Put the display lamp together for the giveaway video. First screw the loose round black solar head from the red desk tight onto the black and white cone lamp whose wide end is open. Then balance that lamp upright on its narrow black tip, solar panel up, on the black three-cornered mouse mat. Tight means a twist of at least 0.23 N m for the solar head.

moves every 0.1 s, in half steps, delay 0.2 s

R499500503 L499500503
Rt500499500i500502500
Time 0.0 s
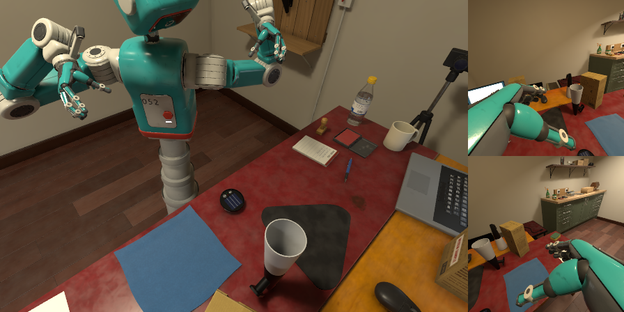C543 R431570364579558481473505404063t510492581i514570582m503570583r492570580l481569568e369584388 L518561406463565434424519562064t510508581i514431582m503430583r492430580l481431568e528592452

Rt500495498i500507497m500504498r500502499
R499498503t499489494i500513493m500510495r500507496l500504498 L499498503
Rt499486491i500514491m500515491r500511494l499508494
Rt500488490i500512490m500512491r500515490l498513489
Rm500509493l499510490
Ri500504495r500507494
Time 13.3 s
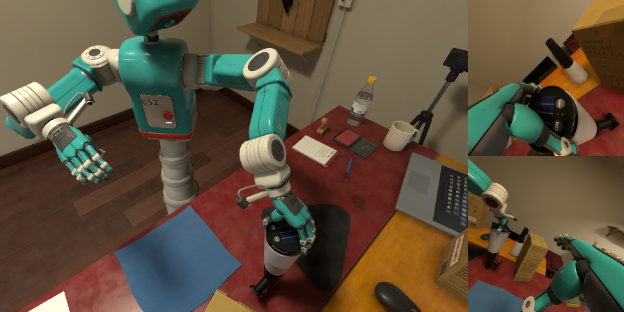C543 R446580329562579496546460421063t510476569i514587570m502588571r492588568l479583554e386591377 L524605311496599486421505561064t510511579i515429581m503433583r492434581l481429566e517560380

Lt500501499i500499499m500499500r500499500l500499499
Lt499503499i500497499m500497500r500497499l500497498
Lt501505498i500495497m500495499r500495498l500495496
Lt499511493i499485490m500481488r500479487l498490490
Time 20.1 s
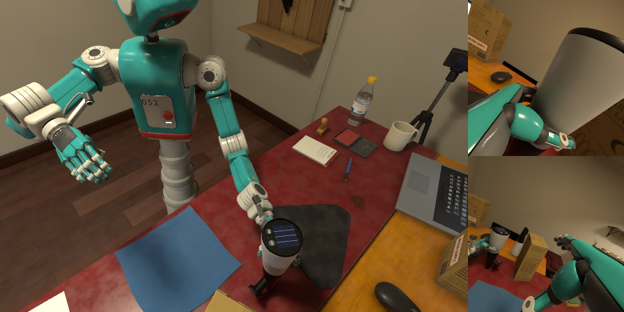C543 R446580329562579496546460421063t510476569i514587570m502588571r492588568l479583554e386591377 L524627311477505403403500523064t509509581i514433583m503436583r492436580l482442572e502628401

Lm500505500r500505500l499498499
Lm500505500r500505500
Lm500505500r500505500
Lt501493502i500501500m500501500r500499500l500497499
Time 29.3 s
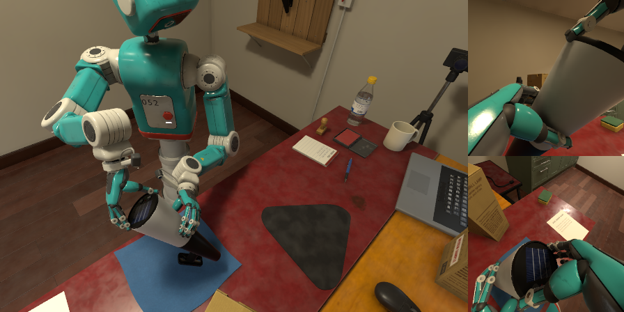C543 R457603323561579496435546440063t506490580i515570582m504570582r492567580l481564570e410585370 L470618323460532414430550551055t507505582i513439584m502442583r491441581l482444572e495632408

R501502506520526500500
R501500506518524501500t507515503i497489503m498491501e526470500 Lt509479502m501511498r499502500l500499500
R501500506513514499500
Rt501517501i500490499m500493499r500500499l501495502 Lt505480502r501501499
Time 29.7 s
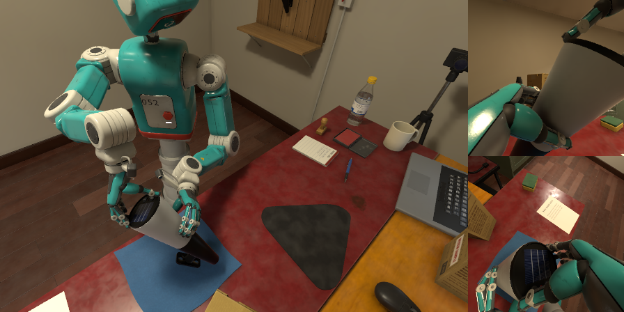C543 R457603323560580495427552456055t510498582i513561584m503564583r492563581l481564570e414580370 L470618323460531414430550551054t510504582i513439584m503442583r491443581l482444572e495632408

Rt499519501i501490498m501494499r500500499l501494502 Lt502481502m500509499r502502499l500501500
Rt499520501i501490498m501494499
Rt500520499i500491498m500495499r500498500l500496500
Rt500519498i500491499r500497500l500497500 Lt501481502r500502500l500499500
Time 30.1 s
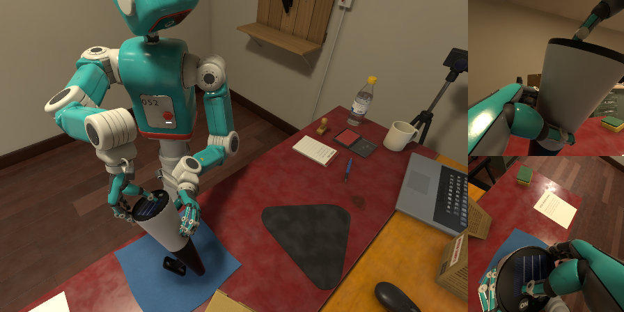C543 R457603323560580496426554459042t511504584i514555583m503556582r492562580l482557572e415579370 L470618323461531414430550550054t511505582i512439584m502443583r492444580l482444572e494632408

Rt501519497i500491498m500496499l500497500
Rt501519497i500490499m500496500r500497500l500497500
Rt501518497m500495500r500497500l500497500 Lt500481502i502506501m502510498r500501500l500501500
Rt501519496i500489498m500495499l500496500
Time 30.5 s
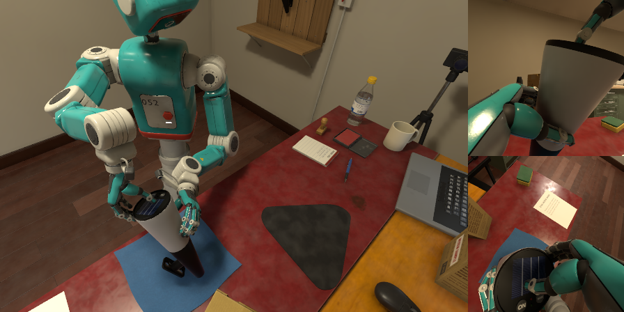C543 R457603323560580496426554459036t510507583i514553583m503554582r492559580l482554572e415579370 L470618323461531414429550550054t510505582i512439584m502443584r492445580l482443572e494632408

Ri500489498m500494499r500497500
Rt502520495i500487498m500493499r500497500l500496500
Rt502521494i500485497m500490499l500494500
Rt502521494r500497500l500494500
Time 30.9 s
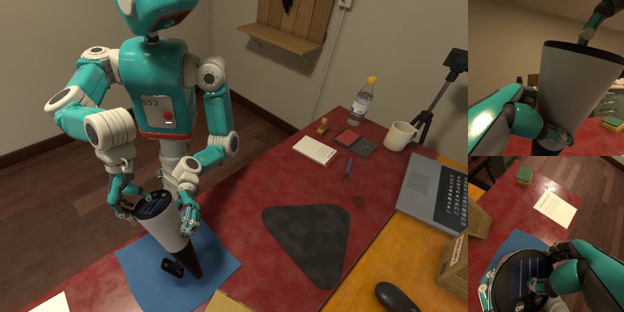C543 R457603323560580496426554459031t510510582i514551583m502551582r492555580l482550572e415579370 L470618323461531414429550550054t510504582i512438584m502442584r492445580l482444572e494632408

Rt502521494i499485497m501491499r500497500l500495500
Rt502520494m501491498r500497500l500496500 Lt499481502i502508501l500499500
Rt502520494i499486496r500497500l500497500
Rt502520494i500486496m500491498r500497499l500497500
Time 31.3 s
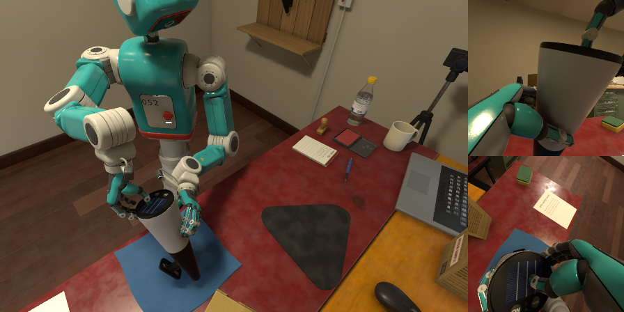C543 R457603323560580496426554459023t509514582i513546583m503547583r492552580l482543572e414579370 L470618323461531413429550550054t510504582i512438584m502442584r492445580l482444572e494632408

Rr500497499
Rr500497500
hold
Rm501493497
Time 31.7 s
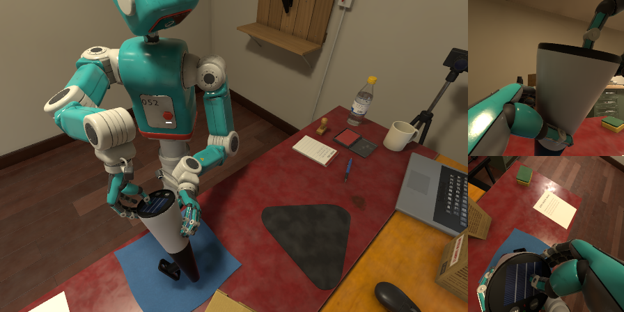C543 R457603323560580496426554459021t509514582i514545583m502545583r492548580l482540572e414579370 L470618323461531413429550550054t509504582i512438584m502442584r492445580l482443572e494632408

Rr500498500
Rr500498500
Rr500498500
Rr500498500
Rr500498499
Rr500498499
hold
Lt499482502i503508501r499500500l500501500
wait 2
Lt498482501r501501500
Rt503522493i499486496m500490498l500497500
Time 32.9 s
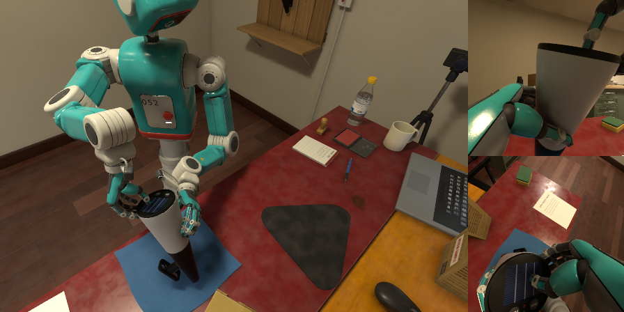C543 R457603323560580496426554459020t509514582i514544583m503545583r492543579l482540572e414579370 L470618323461531413429550550054t508504582i513438584m502442583r491445580l482444572e494632408

hold
Rm501490497l500498500
Lt500482501l500499500
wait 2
Lt501482502i502509501r499500500l500501500
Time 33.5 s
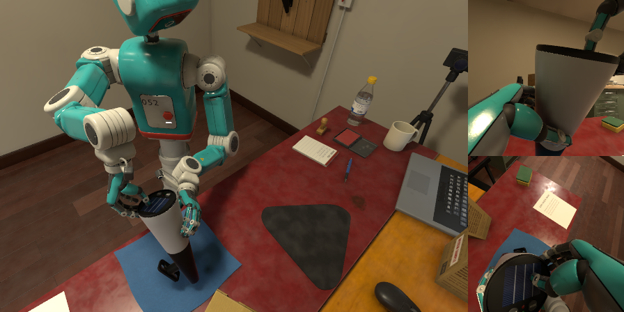C543 R457603323560580496426554459018t509516582i513543583m503544584r492543579l482537572e414579370 L470618323461531413429549550054t508503582i513437584m502442583r492445580l482443572e494632408

hold
hold
R502504504 Li502508501r501501500l500499500
hold
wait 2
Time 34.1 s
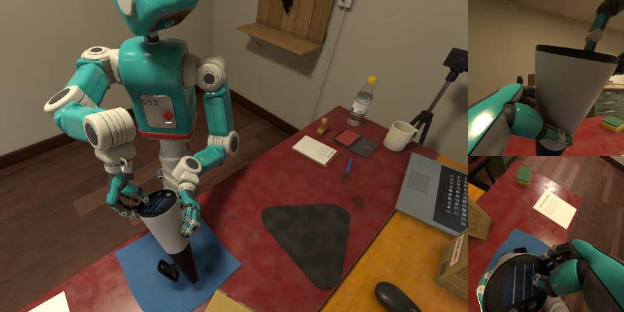C543 R457603323560580496426554459017t509516582i513543583m503544584r492543579l482537572e414579370 L470618323461531413429550550054t508504582i513438584m502442583r491445580l482444572e494632408

hold
hold
hold
hold
Lt502482502i502509501r499500500l500501500
hold
hold
Lt500482501i502508501r501500500
hold
hold
Lt501482501i502509501
hold
hold
Lt502481502r499501500
hold
hold
Lt501482501r501500500
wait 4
Lt502481502r499500500
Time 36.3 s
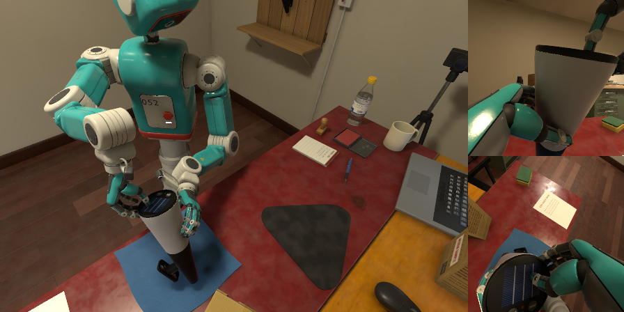C543 R457603323560580496426554459017t509516582i513543583m503544584r492543579l482537572e414579370 L470618323461531413429550550054t508504582i513438584m502442583r491445580l482444572e494632408

hold
Lt501481502r500501500
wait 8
Lt502482502r500499500
hold
Lr501501500
hold
hold
Lr499500500
Rm500492497
hold
hold
hold
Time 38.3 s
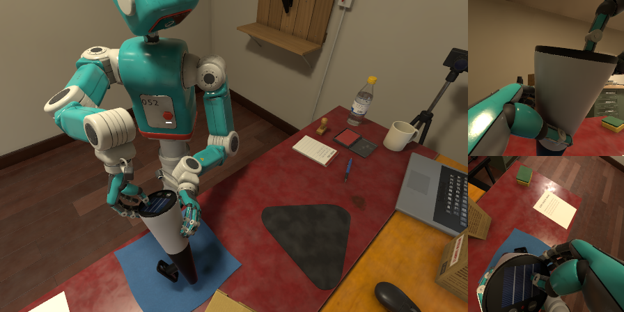C543 R457603323560580496426554459017t509516582i513542583m502544583r492543579l482537572e415579370 L470618323461531414429550550054t508504582i513438584m502442583r491445580l482444572e494632408

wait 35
R497490508497498503500t503517496i500491497m500496498r499503501l499503500 Lt501482502i502510502m501510499r501501500
R494476511492494508500t501495502i501512500m500514499r499519501l495520500e492482501
R497474512486486513500t499467498i501537494m500537493r500534496l495537491e491478499
R498480512481480517500t499454491i501545488m500543488r500537490l499539482 Li500512501m501508499r500499500
R498482510477476518500t501463487m500529489l502525484
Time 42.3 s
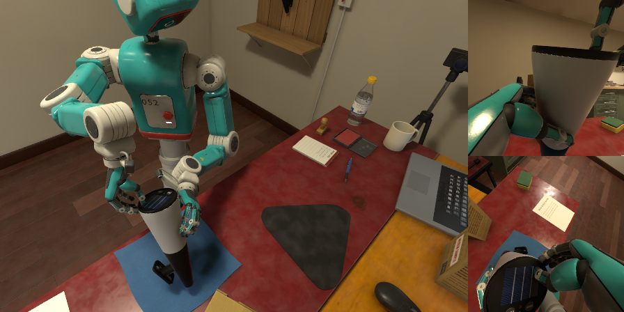C543 R456599324556583494426547453034t509512583i514555583m502558583r491561580l477557572e413576370 L470618323461531414429550550054t509505582i515438584m503443584r492445580l482444572e494632408

R500482511478476520500t501482488i500514491m500513492 Lt502481502i499507500
R503484512478476520500r500506496l501504495 Lt503481502i499505500m500509498r500501500
R507486512478476520500
R510488513477476518500
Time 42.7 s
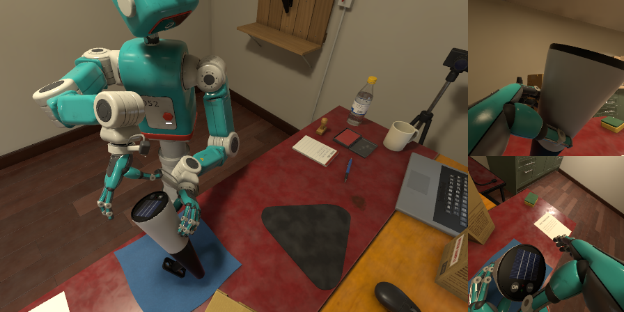C543 R456596326544589489431525432063t510476570i514587570m502587571r491587570l479582555e411574370 L470618323461531414430550550053t508504582i514440584m503443584r492445580l482444572e495633408

R512490512477476518500r500501499
R514494512480476519500
R514494512480478519500
R514496512477478518500
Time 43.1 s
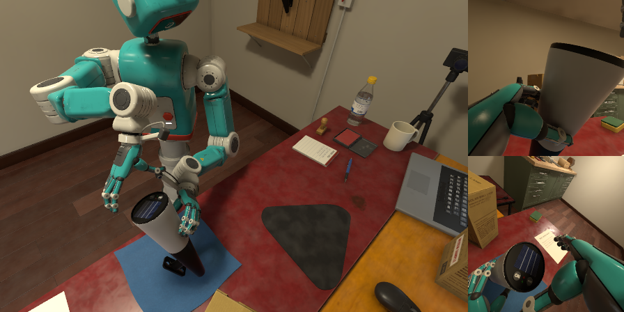C543 R459594327534592482441506419063t510476570i514587570m502587570r491588568l479583554e410573371 L470618323461531414430550550053t509504582i514439584m503443584r492445580l482444572e495633408

R514496512477476518500
R513496510483480516500
R509498507488486512500
R504498505492492506500
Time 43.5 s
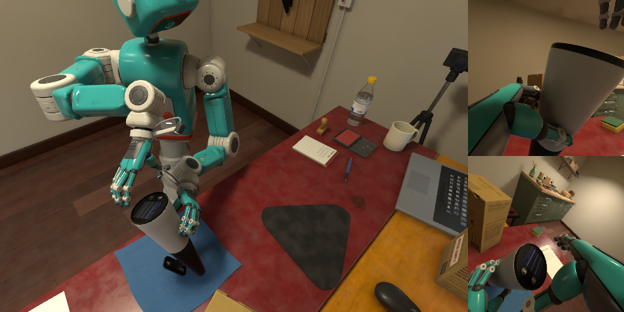C543 R462594329525593472456485411063t510476569i514587570m502587570r491588568l479583554e411571371 L470618323461531414430550550053t509504582i514439584m503443584r492445580l482444572e495633408

R500498504496496502500
hold
hold
R494500502498492501500t500504504i500495504m500495504r500495504l501497504
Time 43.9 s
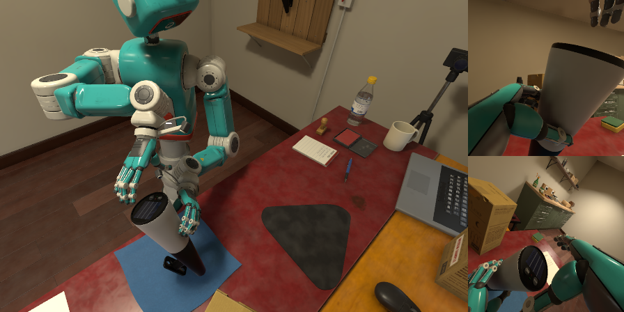C543 R463594329524592470459482410063t510476569i514587570m502587570r491588568l479583554e411571371 L470618323461531414430550550053t509504582i514439584m503443584r492445580l482444572e495633408

R493500499496480502500i500498501m500499501
R490500498494472502500t500501502i500497503m500497503
R488500498493466503500t500501501i500499500m501500500
R488500497490462502500t501506503i500496502m500498501 Lt503481502i500508501r500499500
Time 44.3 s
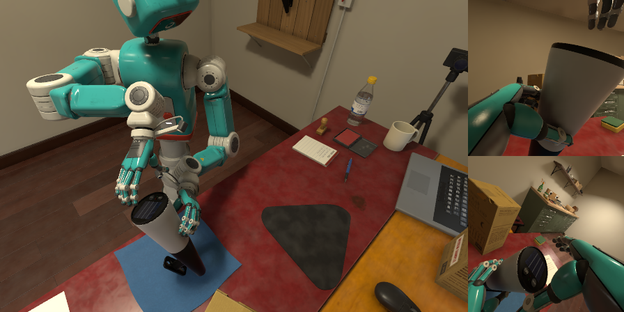C543 R462594328527592471474478406063t509479573i514584573m502585573r492584572l480580558e407572371 L470618323461531414430550550053t509504582i514439584m503443584r492445580l482444572e495633408

R489502496490462502500t500501501i499500500m500500501
R489504496491464504500t500503502i500498502m500498501
R489504496493464503500t500497498i500500501m500499501
R492504497493462503500t500501501i500499501m500498501 Lm500509499r500501500
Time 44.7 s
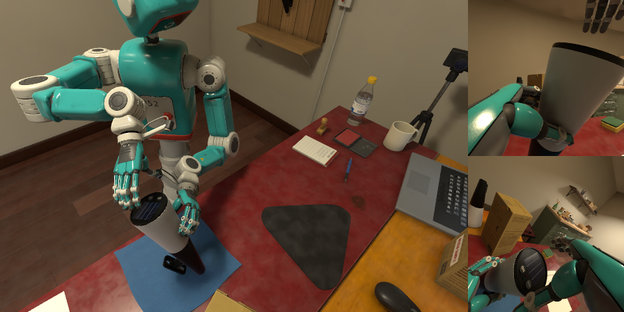C543 R460594327532591473498472404063t510481575i514583574m503584574r491583572l480580558e398574372 L470618323461531414430550550053t510504582i514439584m503443584r492445580l482444572e495633408

R494504496491462504500t500498499i500501500m500500501
R495506498491462504500
R497508499492462501500
R499508498492464501500
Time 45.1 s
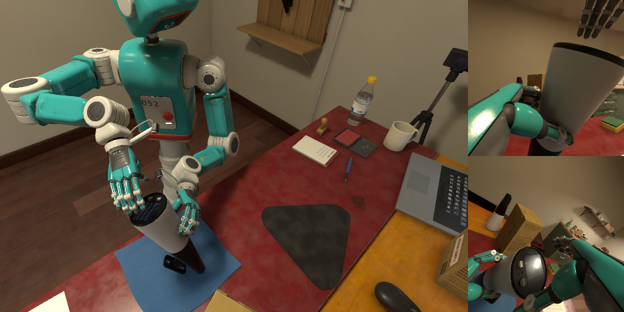C543 R459596326536590477526467409063t510480574i514583574m503583575r491583572l480580558e393576373 L470618323461531414430550550053t510504582i514439584m503443584r492445580l482444572e495633408

R502508499493464503500 Lt500482502r500499500
R503508501493468503500
R503506501494476502500
R505512502496488502500
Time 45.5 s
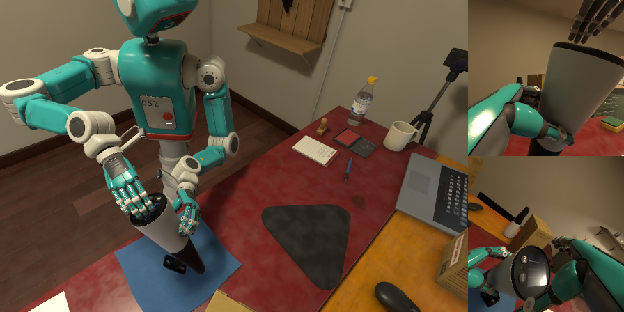C543 R459598325540590483550462422063t510480574i514583574m503583575r491583572l480580558e391577374 L470618323461531414430550550053t509504582i514439584m503443584r492445580l482444572e495633408

R507518501498496501500
R507518501 Lr500501500
R505514502
R503508503
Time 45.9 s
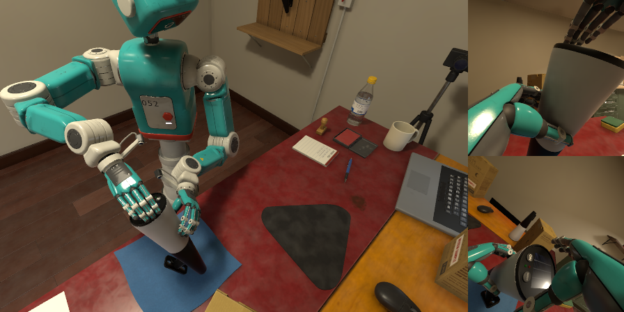C543 R461601324540590483553462425063t510480574i514583574m503583575r491583572l480580558e392578373 L470618323461531414430550550053t509504582i514439584m503443584r492445580l482444572e495633408

hold
hold
hold
hold
hold
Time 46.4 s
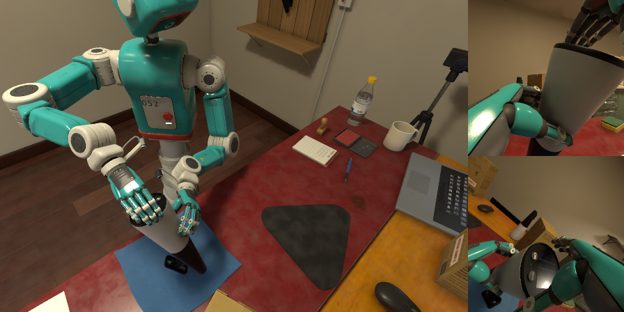C543 R461602324540590483553462424063t510480574i514583574m503583575r491583572l480580558e392579373 L470618323461531414430550550053t509504582i514439584m503443584r492445580l482444572e495633408

R500498504
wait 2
R496502502503498497500t500503502i500492505m500494504r500494504l501496504
R493502499507496495500t500505504
R493502499505496496500t500504503i500492504m500494503r500494504l501496504
Ri500493504m500494503r500494503l501496504
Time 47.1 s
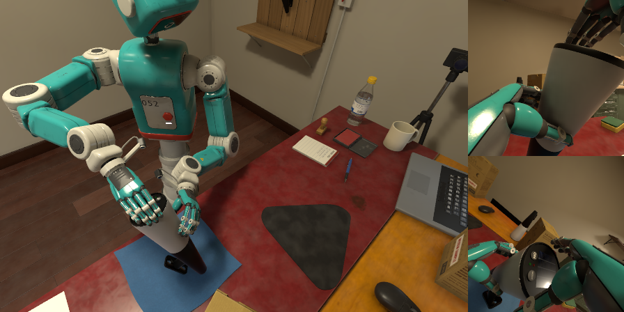C543 R461602324542590486554463424063t510482576i514577578m503579578r492579575l481577561e392579373 L470618323461531414430550550053t509504582i514439584m503443584r492445580l482444572e495633408

Rt500502501m500494503r500495503l500496503
R500498504t500502501r500495503l500496503
Rt500503502i500499500m500495502r500495502l500493504 Lt503481502i499508500
Rt500504502m500495501r500494501l500496503
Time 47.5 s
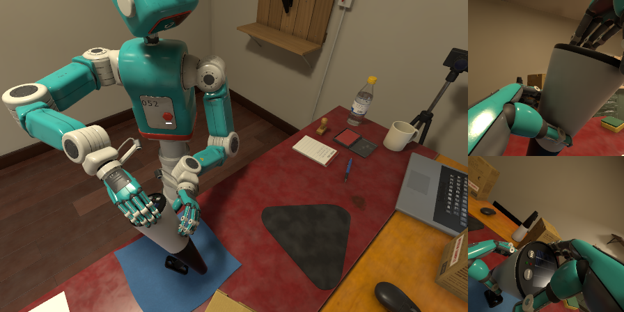C543 R460602323543589487554463425063t510486578i514572581m503572582r492572579l481572565e392579373 L470618323461531414430550550053t508504582i514440584m503443584r492445580l482444572e495633408

Rt500505502i500501499m500498500r500495501l500497502
R508500509501498502500t500506502i500497501m500499500r500496500l500497502 L506498508501498502500
R520498517502494506500t500511503i500494502m500498500 L519496518501494506500t505481502i500506501r500499500
R537496525503490512500t500516504i500491503m500495501 L530496529500488511500
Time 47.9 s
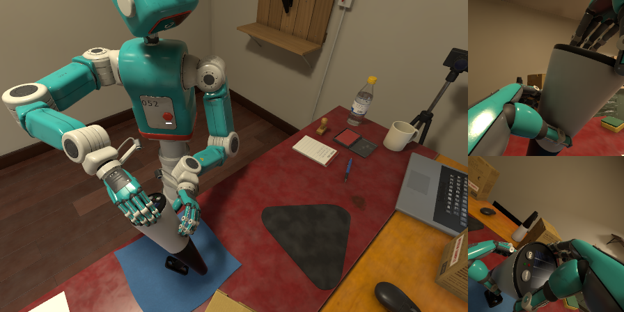C543 R461602324542590488555464425063t510488579i514571581m503571582r491568580l481567569e392579373 L471618324461531413429549550053t507504582i513440584m503443584r492445580l482444572e495633408

R551494533502486514500t500517504i500490503m500494501r501496501 L540496537502486514500
R560494538501484517500r501495501 L547498543503484516500t506481502i499507500r500501500e510498539
R561496541503484516500 L549498544503484516500e511496541
R561498541503484516500r500497501 L548500545502482519500e509496542
